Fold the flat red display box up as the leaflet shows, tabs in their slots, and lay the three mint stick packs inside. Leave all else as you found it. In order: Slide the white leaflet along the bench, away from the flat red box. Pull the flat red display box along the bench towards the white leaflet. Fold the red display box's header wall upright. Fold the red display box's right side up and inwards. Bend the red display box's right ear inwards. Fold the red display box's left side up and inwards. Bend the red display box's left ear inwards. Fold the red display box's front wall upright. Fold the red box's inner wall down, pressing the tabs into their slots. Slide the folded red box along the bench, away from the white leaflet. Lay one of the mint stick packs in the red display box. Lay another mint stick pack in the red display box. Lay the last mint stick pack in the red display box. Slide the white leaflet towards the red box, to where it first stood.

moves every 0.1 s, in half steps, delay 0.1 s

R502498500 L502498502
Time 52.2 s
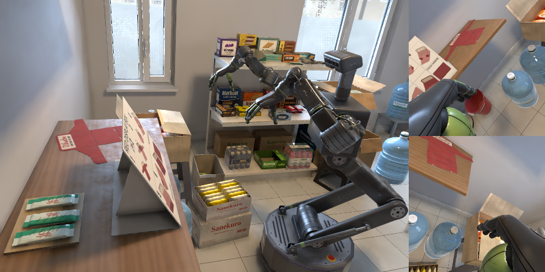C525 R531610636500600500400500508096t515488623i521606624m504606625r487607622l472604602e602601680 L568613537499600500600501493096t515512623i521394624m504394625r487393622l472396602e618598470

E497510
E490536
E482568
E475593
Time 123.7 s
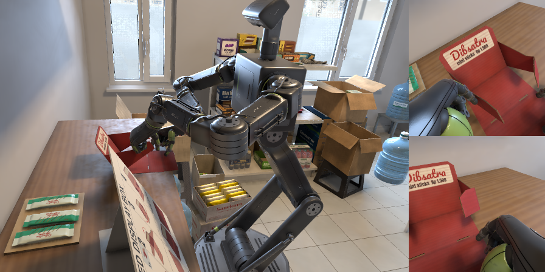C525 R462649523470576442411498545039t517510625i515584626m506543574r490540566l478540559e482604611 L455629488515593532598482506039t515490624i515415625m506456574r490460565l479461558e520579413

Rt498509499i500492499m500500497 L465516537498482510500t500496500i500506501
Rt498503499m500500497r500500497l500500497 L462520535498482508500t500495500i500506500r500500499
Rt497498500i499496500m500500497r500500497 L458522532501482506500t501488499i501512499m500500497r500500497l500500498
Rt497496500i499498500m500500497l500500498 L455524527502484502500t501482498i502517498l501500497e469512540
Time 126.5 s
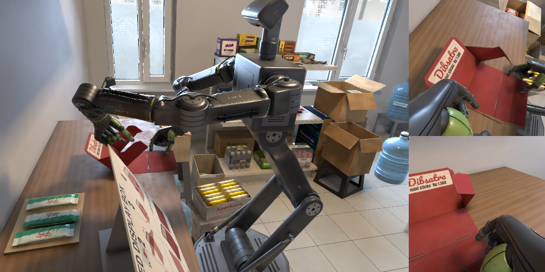C525 R462649523470576442411499545035t518513624i516583625m506544573r490541565l479540559e482604611 L442614476570569518562452438025t515481624i515426625m506457574r491460566l479461559e496574445

L503500497500500500500
L503500497
hold
hold
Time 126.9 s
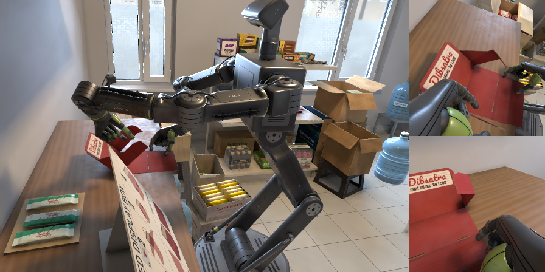C525 R462649523470576442411499545035t518513624i516583625m506544573r490541565l479540559e482604611 L442613477570569517561453436025t515481624i515426625m506457574r491460566l479461559e496574446

L515514499502502498500
L529530500504504499500t500499500
L536534502t501495500i501504500m500500499r499500499e525528452
L534528505500498500500t500496500i500503500m500500501r499500500
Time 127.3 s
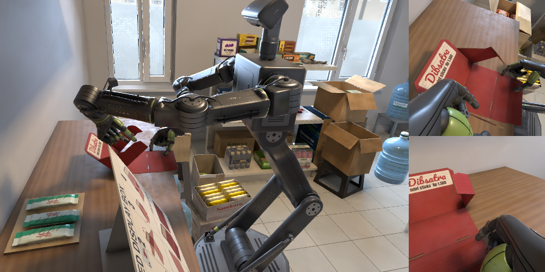C525 R462649523470576442411499545036t518513624i516583625m506544573r490541565l479540559e482604611 L444616477571568516560454434025t515481624i515426625m506457574r491460566l479461559e498577443

L523516507496492501500i500503500m500500501
L510506508493488503500t500496500i500504500m500500499r500500499
L504500509491486504500t500497500i500503500m500499500r501500500
L504498509491486502500t500497500i500503500
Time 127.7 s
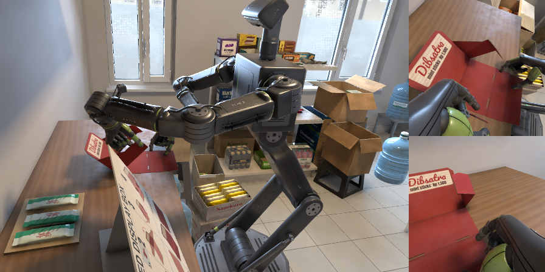C525 R462649523470576442411499545036t518513624i516583625m506544573r490541565l479540559e482604611 L449621478570570518563453439019t515477624i515429625m506457574r490460566l479461559e502580434

L503496507491486502500t500497500i500503500m500500501
L501496506491484504500t500497500i500503500r499500500
L500498510489482506500t500497500i500503500
L499500512484478507500t500491500i500509500
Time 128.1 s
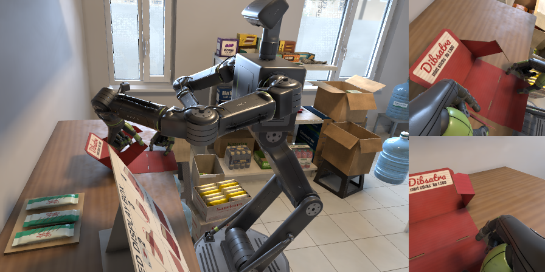C525 R462649523470576442411499545036t518513624i516583625m506544573r490541565l479540559e482604611 L449620480566572520570450449013t515473624i516433625m506456574r490460566l479461559e505580431

L500502518477472509500t500497499i500503499m500500499
L499504522473468512500t501490497i501509497m500500497r500500497l500499498
L499506522469464512500t500497500i500503500m499500500r501500500l500499500e498476498
L499508522467462511500t500503501i499497501m500500501r500500501l500500501e492472507
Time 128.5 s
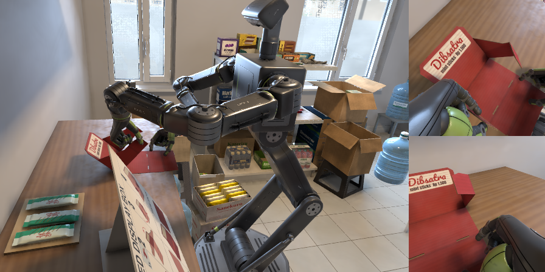C525 R462649523470576442411499545036t518513624i516583625m506544573r490541565l479540559e482604611 L448622484556580520582449473003t515466623i516440624m507456573r490460565l479461559e506577428

L499510514463460508500t501496499i500503499m500500499r500499500l501500500e489470514
L497512505462458506500t502486495i502511495m500500497r500500497l501500497
L498512500460458503500t502479493i503518494
L498512498458458503500t503483494i503514495m500500497r500500497
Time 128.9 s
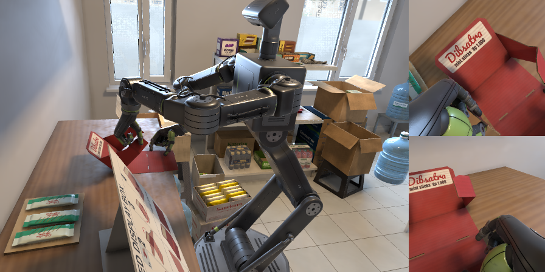C525 R462649523470576442411499545036t518513624i516583625m506544573r490541565l479540559e482604611 L447624486546588513587453511000t515464623i516444623m506456572r490460564l479461558e504571431

L499512496458458503500m500500497r500500497l500500498
L497512495459456501500t504486495i502512495m500500497l500500498
L496512491461456502500t502486495i501512495m500500497r500500497l500499498
L496512489461458502500m500500497l500499498
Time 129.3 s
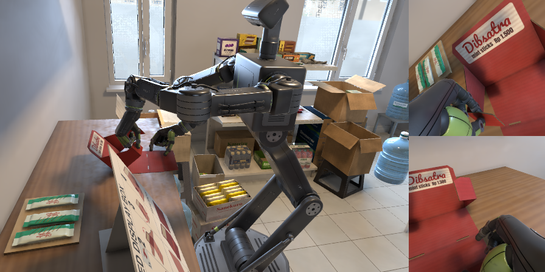C525 R462649523470576442411499545036t518513624i516583625m506544573r490541565l479540559e482604611 L446627485542591500578464551000t516460622i518447623m506456568r490460561l479461555e498568441

L497514487461458502500t502486495i501513494m500500497r500499497l500499498
L497514487460458503500m500500497l500499498e478506573
L497514485460458503500m500499498e481508578
L497514485463460502500t505485495i502512495m500499498r499499499l500499499
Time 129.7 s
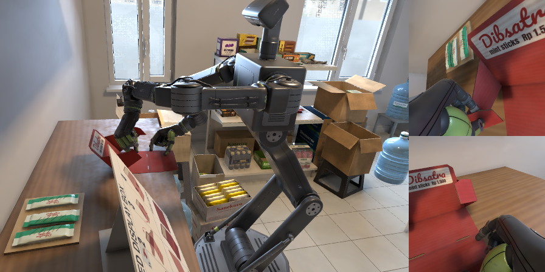C525 R462649523470576442411499545036t518513624i516583625m506544573r490541565l479540559e482604611 L445630482543589487556484581000t513459622i517448623m506456565r490459558l478459552e493568456

R502508498 L498510489477474501500t508485494
L499506496496494501500
L503500507516516502500t511486495r500499499e502482472
L506496518533532501500
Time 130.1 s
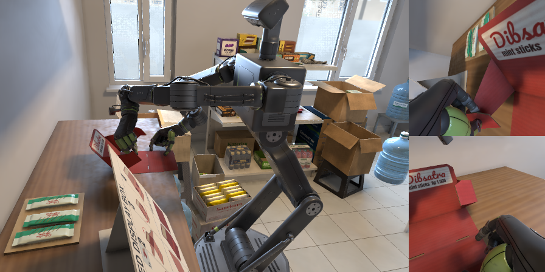C525 R462649523470576442411499545036t518512624i516583625m506544573r490541565l479540559e482604611 L445631481545587480540500591000t509458622i517449623m506455563r490459557l478458551e491571466

L509494523539540500500t511486494r500498499e516472430
L509492525540542503500e518478430
L509490525540544503500e519484434
L510490521539542500500t508489496i502509496e520498439
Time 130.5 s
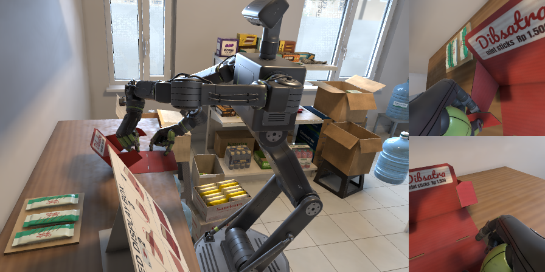C525 R462649523470576442411499545036t518512624i516583625m506544573r490541565l479540559e482604611 L446630486540591490563481575000t511459622i517449623m506455563r490457556l478458551e493565453

L507488514535538500500t502496499i500503499
L507490508531536501500t500501500i500499500
L507490504527532500500t500503500i499496500
Rt497497500 L506490499523528499500t501500500i500499500
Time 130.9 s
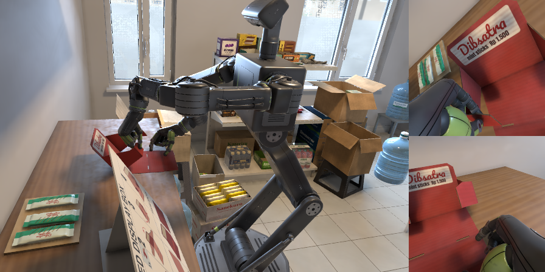C525 R462649523470576442411499545036t518512624i516583625m506544573r490541565l479540559e482604611 L447628489538592502581465547000t510460622i517448623m506455563r490457556l478458551e498565441

R508502502t497496500i499503500m500500501 L503488495523526499500t501502500i500498500
R514492503502498498500t497495500i499504500r500500501 L499484494521524497500t501507501i499493501m500500502r500501501l500501501
R526478495507494506500t498491500i499507500m500500501 L485470493516518491500t502516501i498482501r500502504l500500503
R533466483512488513500t499495500i500504500 L469458491511510488500t503509502i499490502m500501507r500502506l501502505
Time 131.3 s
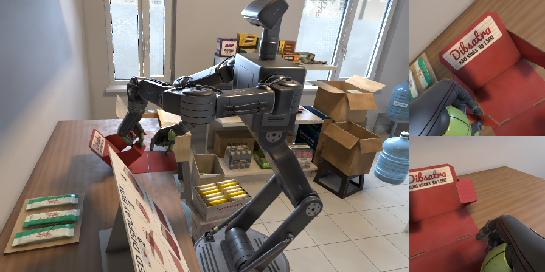C525 R463649523471577443410500545040t516509624i516586625m506544574r490541565l479540559e482604611 L447626489541591509588458523000t511463622i517444624m506455563r490457556l478458551e502567433

R527466471518480522500t500494500i500505500 L461452489507506485500t502511501i499490501m500501504r500501503l500501503
R514472464524474532500t500495500i500504500e474486449 L458454487507504489500t502506501i500495501m500502505r500502504l501502503
R501476459527470535500t500494500i500505500e472476449 L444462485504498509500t501506500i500495500m500501504r500502503l501501503
R495478460526472532500e475472456 L434474485501492525500r500501503l501501503
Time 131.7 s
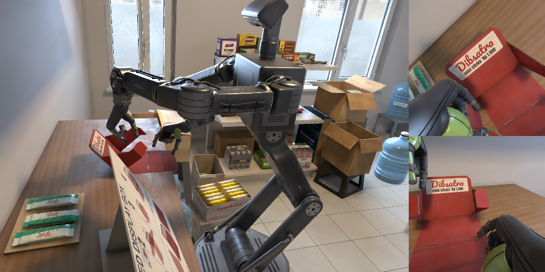C525 R468643518466578448407480531051t515502624i515592625m506544574r490541566l479540559e478603603 L440617487550586512585449515019t514477624i515429625m506457569r490459561l478460556e499565439

R497486475516484520500e486484472 L455484490500494520500m500499503r500500502
R502494492507494508500 L484492497500496510500l500500501
Lm500499502r500499501l500500501
L504498501r500499501
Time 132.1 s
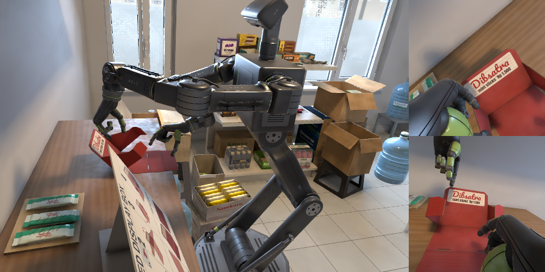C525 R467640512460579454408463515057t515498624i515595625m506544574r490541566l479540559e475599597 L429613485538591515590459518023t515480624i515426625m506457573r490461565l479461559e498563440

R498498498502498502500t500496500i500505500 L498498500500500502500i500499500
R488490479511488515500 L467490493500496516500e499494504
R478480458521476527500t500496500i500504500 L435482488501492531500t501501500e496494507
R470476448525472534500t500496499i500504499 L423482487501490533500e492496519
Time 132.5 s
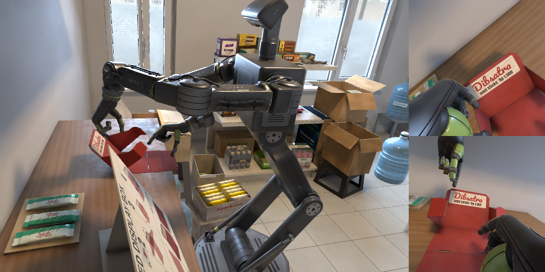C525 R466639511458579455410458510062t515494624i515600625m506544574r490541566l479540559e474598595 L426613484533593515591464519024t515480624i515426625m506456574r490460566l479461560e498563440

R462476449526472532500t500496499i500504499 L428492494499490531500t500501500
R446484459520480523500e485458482 L435510508500494520500
R437490472510490512500e492466492 L446520521500498510500
R457498489503496505500t500499500e496482499 L469518518499498506500
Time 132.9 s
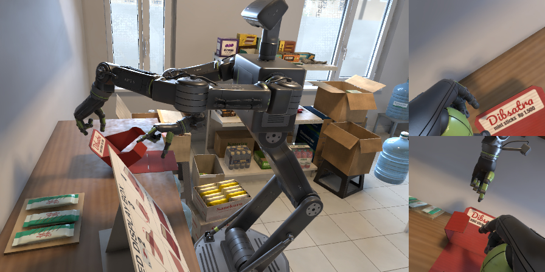C525 R456635500449576460422440484068t515490623i515604624m506544574r490541566l479540559e470589589 L410612483513598517595483525025t515481624i515425625m506456574r490460566l479461560e496563446

R486498497 L492506508
hold
hold
hold
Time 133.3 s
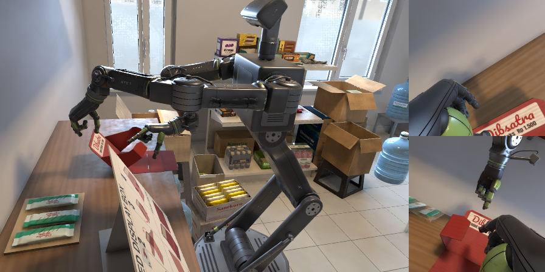C525 R450635499449576460423438482070t515489623i515605624m506544574r490541566l479540559e469586588 L405614485511598516596485526025t515481624i515425625m506456574r490460566l479461560e494565451

hold
Rm500500501
Ri502500500m499501512r499500503l500499501
Rt500499500i504501500m498510532r499501525l501497514
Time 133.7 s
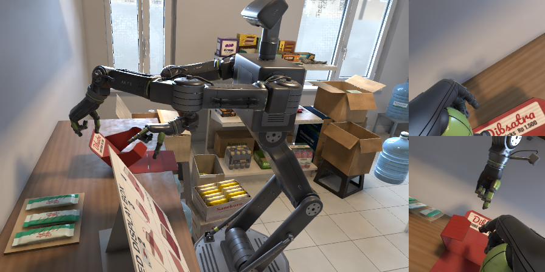C525 R451635498449576460423439482070t515489623i515605624m506544574r490541566l479540559e469586588 L405614485510598516596486526025t515481624i515425625m506456574r490460566l479461560e494565451

Ri505501500m498539546r497526550l499509538
Ri504501500m498559536r496553550l494540546
Rm500550517r498562527l491561529
Rm500523502r501536506l495551506
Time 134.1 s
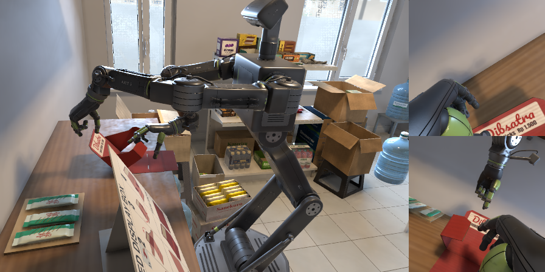C525 R451635498449576460423439482089t515488623i520605624m504579623r487564617l477549599e469586588 L405614485510598516596486526025t515481624i515425625m506456574r490460566l479461560e494565451

Rm500509499r501516498l499528493
Rr500507499l500511494
R504506501t500501500i500499500m500502500r500505499l500505497 L506508501t500499500i500501500
R504518501 L510526502500500498500
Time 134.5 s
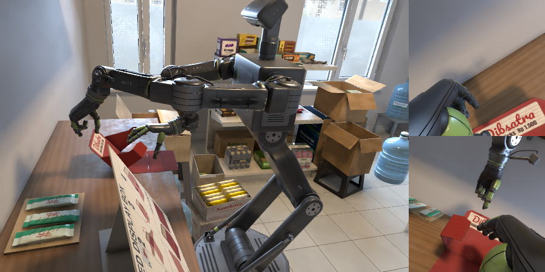C525 R451635498449576460423439482096t515488623i521606624m504606625r487604622l473600605e469586588 L405614485510598516596486526025t515481624i515425625m506456574r490460566l479461560e494565451

R504524501m500499500r500499500 L516538503t500497500i500503500
R503524503r500499500 L518538504t501490499i501510499m500500498r500500498l500499498
R504520501 L520526504t500496500i500504500m499500500r500500501l501500500
R504516501 L521514505t500495499i500506499m499500500r500500501
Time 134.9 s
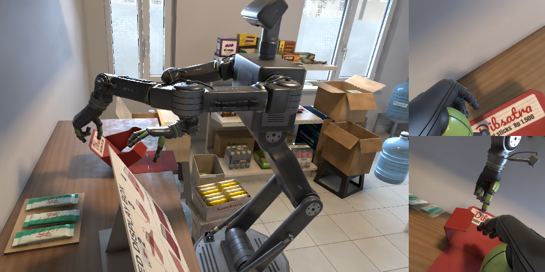C525 R451640499449576460423439482096t515489623i521604624m504605625r488605622l473600604e470590588 L407621486511598516595485526019t515477624i516430625m506456574r490460565l479461559e495568449

R502516500 L521502505t501488497i501513497m500500498r500500498l500500499
L521500505t500498500i500503500m501500500r499500500l500499500
L520496502500500502500t501492499i501508498m501500499r500500498l500499499
Rt501496499 L522492503499500504500t499502502i499497502m500500502r500500502l500500501
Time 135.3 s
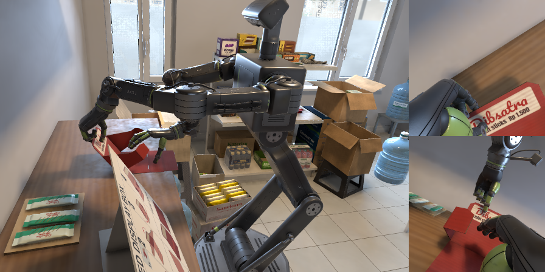C525 R452641499449576460423439482096t515492624i521604624m504605625r488605622l473600604e470591589 L412623487511598516595485526004t516467622i516440624m506456572r490460565l479461558e496569445

Rt501495498 L526488504499500504500t500497500i500504500m499500500r501500500
L527488506499500504500t499501502i499498502m500500501r500500501
Rt501494498 L527490506499500504500t499498501i500503501m500500501
Rt502495499 L527490506499500504500t499498501
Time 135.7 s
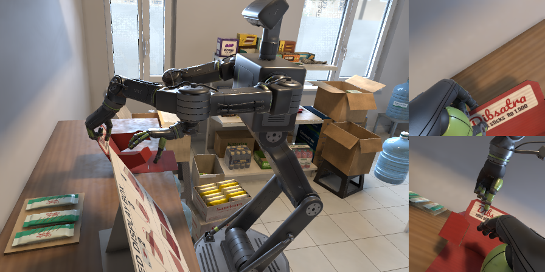C525 R452641499450577460422440482096t515492623i521604624m504605625r488605622l473601604e470591589 L417621488508598516596488526003t516467624i516440625m506456573r490460565l479461559e498568440

Rt502496499 L526490504499498506500t500495500i501506500
Rt502497499 L522492503498498510500t500495500i501507500e510490482
R500504500t502499500e500500492 L516494502500500510500t500495500i501507500e509490486
R500488500t502500500e497492495 L512496503501500506500t500495500i500505499
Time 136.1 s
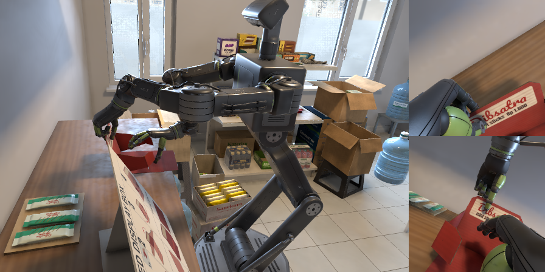C525 R452641499450577460422440482096t515492623i521604624m504605625r488605622l473601604e470590589 L421620489502599514596494527000t515463625i516444626m506457574r490460566l479461559e501566436

R514478503497500503500t502501501e498492502 L510496502500500502500t500496499i500505499
R542478513496498499500t500500501e502500509 L516494503t502485494i503517493m500500498r500500499l500500499
R569486523497498497500t499498500e504510511 L525494506t503474487i506529485m500500497r500500497l501500497
R586494529495496495500e506518510 L533496507t504466482i506532481m500500497
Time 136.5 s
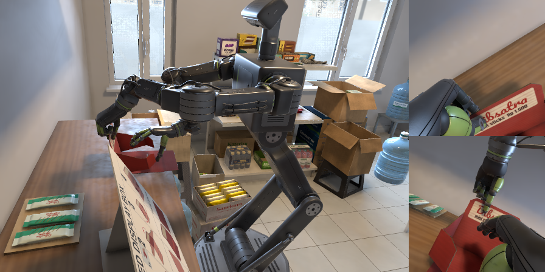C525 R455638500450576459422440482096t517492624i521605624m504605625r488605622l473601604e470589589 L423619489500599514596496527000t515461625i518449626m506456574r490460565l478461559e502565434

R594498531495496493500t499498499e509528506 L537498508i504529482m500500497r500500497l501499497
R596500529495496493500t499499500e513538505 L537498508t507466482i506532481m500500497r500500497l501500498
R590502528495496493500e524556513 L533498507t508466483m500500497l500500498
R582500526495496493500e533568526 L525498506m500500497r500500497l500500498
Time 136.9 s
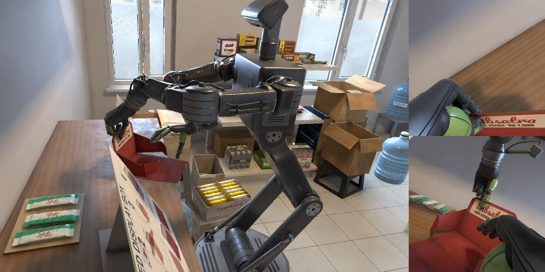C525 R474638506455577455420443482096t516489623i521605624m504605625r488605622l473601604e472595591 L431619491499599514596497527000t512459624i517450625m506456570r490460562l479460555e504564431

R559500521497496495500e531556525 L518504504
R528498510498498498500 L512510503t509468483m500500497r500499497l500499498
L506512501
Lt509468483m500500497l500499498
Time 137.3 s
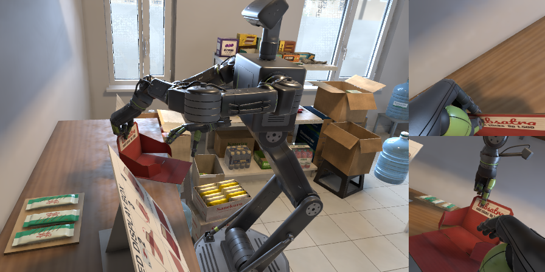C525 R487638510459578452418445481096t515489623i521605624m504605625r488605622l473601604e478606595 L434619492499599514596497527000t512458624i517449625m506456566r490460559l479460553e505564429

R500500500
Lm500499498r500499499l500499499
hold
L506506501
R504496499e505508503 L506498501t510468483r499499499
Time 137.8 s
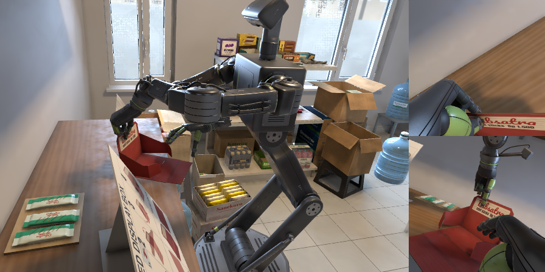C525 R487638510459578452418446481096t515489623i521605624m504605625r488605622l473601604e478606595 L434619492499599514596497527000t512458624i517449625m506455563r490458557l478458551e505564430

R506496499e509514506 L504496501500498498500
R506496499e511516507 L502496502500494498500
R506494499e511514507 L502496502498490498500
R506494499e513514505 L502496500498484498500
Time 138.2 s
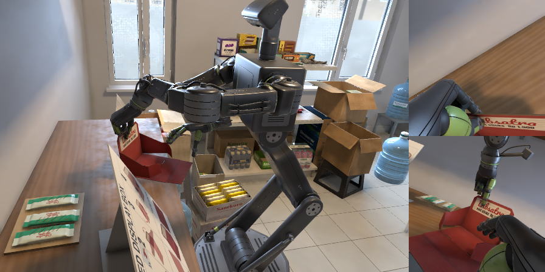C525 R488638510459578452418446481096t515489623i521605624m504605625r488605622l473601604e479608596 L435619492500599514596496529000t513458624i517449625m506455563r490458556l478458551e504564430

R507494497e511516505 L500498498499480496500
R505496497500502500500e512516503 L501500496499476496500
R505496497e508512500 L501500496499474496500t511467483r500499500
R505498497 L501498496499474496500
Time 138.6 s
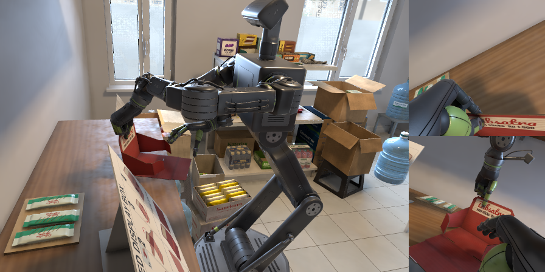C525 R489637510459578453418446482096t515489623i521605624m504605625r488605622l473601604e482612596 L434619492501599514590493542000t513458624i517449625m506455563r490458556l478458551e502563433

R503500495 L501500496499476494500
R501500494 L501498496501478494500
R501502496 L501498496501482496500
R501502496 L501498496500486498500
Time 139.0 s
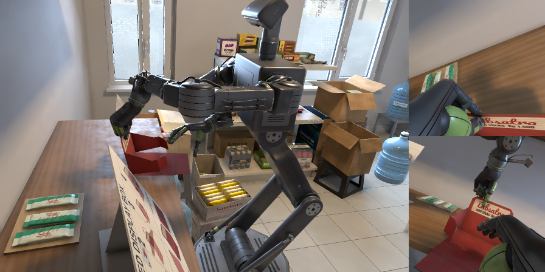C525 R489637509459578453418446482096t515489623i521605624m504605625r488605622l473601604e482613595 L434620491503599514581490558000t513459624i517449625m506455563r490457556l478458551e500563437

R501502496
R501500496500502500500 Lt512467482i507532481
R501500496 L502502500
R501502496 L502508500
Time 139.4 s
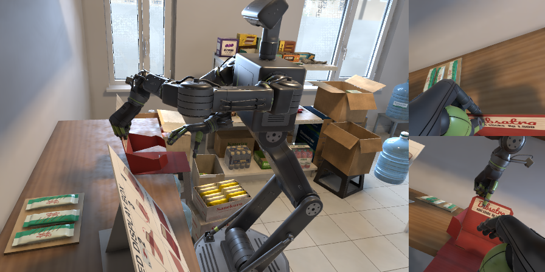C525 R488638508459578453418446482096t515489623i521605624m504605625r488605622l473601604e482614595 L434620490503599515577489563000t513459624i517449625m506455563r490457556l478458551e500563438

R500502498 L502510500
hold
hold
R500526502497500514500e521524517
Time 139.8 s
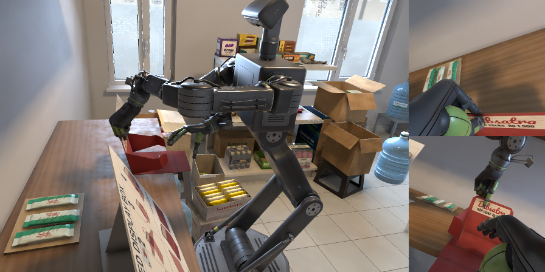C525 R488638507458578453418446483096t515489623i521605624m504605625r488605622l473601604e483614594 L434620490502599515577489563000t513459624i517450625m506455563r490457556l478458551e500564438

R495550503494498525500e531534525
R484540500494498529500 L506508501
R464512494494498527500
R455498490494498525500 Lt513467482i507532482
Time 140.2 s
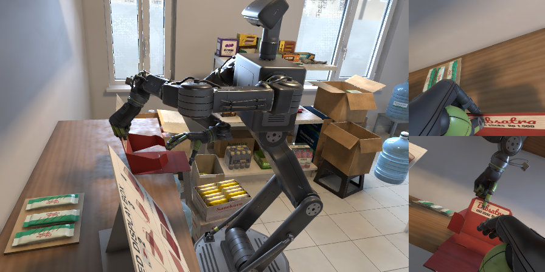C525 R485645507446568450429432484096t515489623i521605624m504605625r488605622l473601604e487618597 L434620490502599515577489563000t513459624i517449625m506455563r490457556l478458551e500564438

R453492492494500525500e486484497
R457490490494502525500t499506502 L504512501498500498500
R465488492494500525500t499507502
R477482495493500521500t498508502
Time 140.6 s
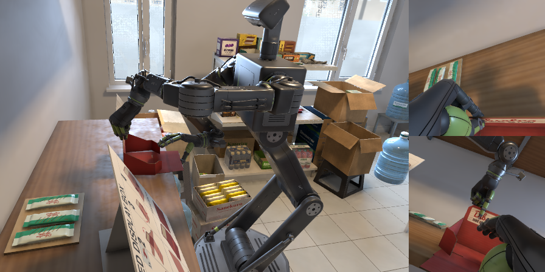C525 R476644505436556447442420486096t516483621i521605624m504605625r488605622l473601604e485616597 L434619490501599514577490563000t513459624i517450625m506455563r490457556l478458551e500564438

R482476498494502517500t498512504
R486474497497502514500t497514504
R484472497497502514500t496516505
R484474497497502514500t496517505
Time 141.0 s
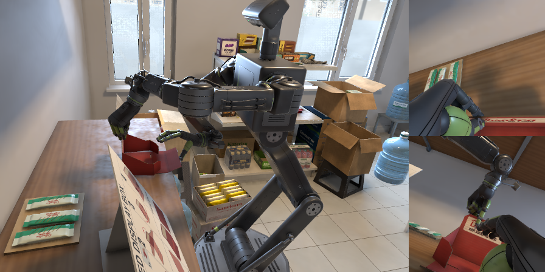C525 R474639505431548446450414488096t516487623i521605624m504605625r488605622l473601604e484615597 L433619490501599514577490563000t513459624i517449625m506455563r490457556l478458551e500564438

R494474499497500512500 Lt514466481
R498474500498500510500t499505501
R498476500497502512500t499504501
R498476500495502511500t500504501e503502505
